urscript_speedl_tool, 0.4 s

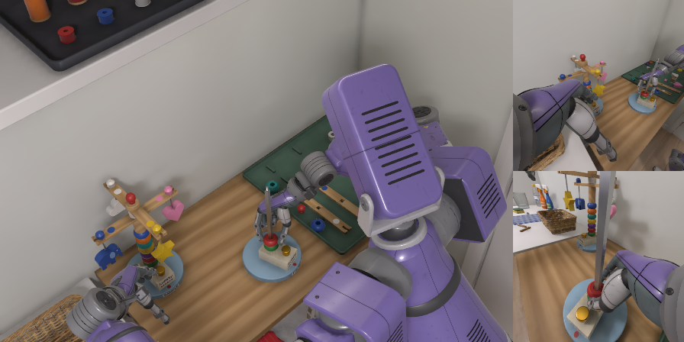R -40 1260 959, -11 88 -47, -97 1 25, 20, tips 16 22 124, 14 70 125, 6 45 63, -10 43 56. L -269 1076 684, 47 87 17, 35 0 -94, 96, tips 15 12 123, 21 -106 124, 4 -106 125, -13 -107 122. Base. Camera 1344, -4 72 69, 100 6 0

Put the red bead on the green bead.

speedl(in_tool([0.000, 0.000, 0.000, 0.00, 0.00, 0.00]), a=5) # right
rq_move(197) # right
set_thumb([-0.001, -0.032, 0.007]) # right
set_index([-0.005, 0.031, 0.006]) # right
set_middle([0.000, 0.000, 0.000]) # right
set_ring([0.000, 0.000, 0.000]) # right
speedl(in_tool([0.000, 0.000, 0.000, 0.00, 0.00, 0.00]), a=5) # left
rq_move(0) # left
set_thumb([0.000, 0.000, 0.000]) # left
set_index([0.000, 0.000, 0.000]) # left
set_middle([0.000, 0.000, 0.000]) # left
set_ring([0.000, 0.000, 0.000]) # left
set_base([0.000, 0.000, 0.000])
